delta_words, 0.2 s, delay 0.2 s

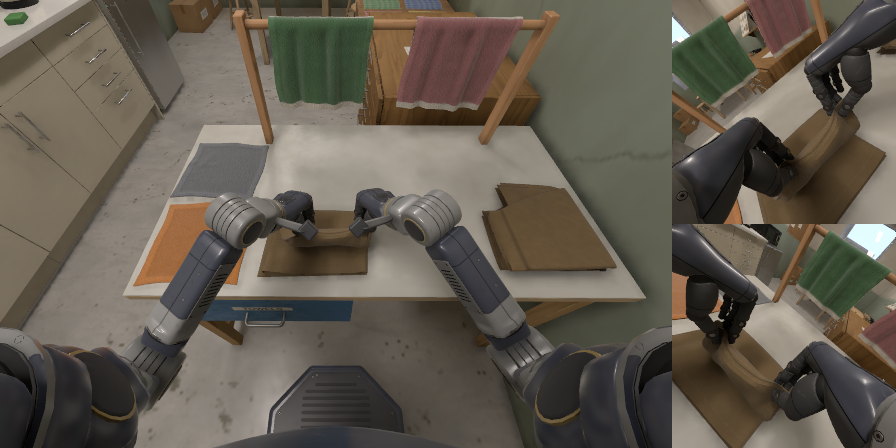R 58 513 358, -18 98 8, -32 -13 94, 3, tips 18 31 123, 21 50 125, 4 49 127, -13 48 122, -28 49 109. L -65 515 352, 18 98 8, -32 13 -94, 3, tips 17 -30 124, 21 -49 125, 3 -48 126, -13 -47 121, -28 -49 109. Base. Head 0 55. Camera 1442, 0 82 57, 100 0 0

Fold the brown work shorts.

R down 36 near 21 tipaway 1 close 3t503540479i496474486m501486491r500500500l501500500 L left 1 down 36 near 21 tipaway 1 close 3t504459479i496525486m502513492r500500500l500500500 B500500500 E501500
